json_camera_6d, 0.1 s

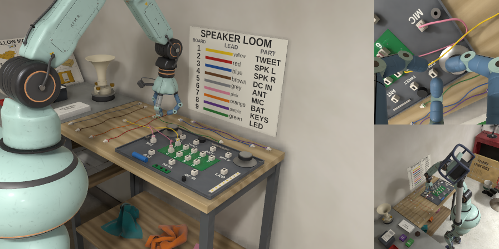R -90 -38 1350, -10 92 38, 35 -32 88, 26, tips 0 -21 132, 18 11 132, -18 11 133. Base. Camera 603, 2 -92 -39
{"arm": {"position": [-0.090, -0.038, 1.350], "rotation": [-0.930, -0.224, 0.293, 0.354, -0.325, 0.877], "gripper": 0.026, "thumb": [0.000, -0.021, 0.132], "index": [0.018, 0.011, 0.132], "middle": [-0.018, 0.011, 0.133]}, "base": [0.000, 0.000, 0.000]}

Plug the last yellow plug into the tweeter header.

{"arm": {"position": [-0.115, -0.050, 1.373], "rotation": [-0.994, -0.101, 0.041, 0.075, -0.364, 0.928], "gripper": 0.026, "thumb": [0.000, -0.021, 0.133], "index": [0.018, 0.011, 0.132], "middle": [-0.019, 0.011, 0.133]}, "base": [0.000, 0.000, 0.000]}
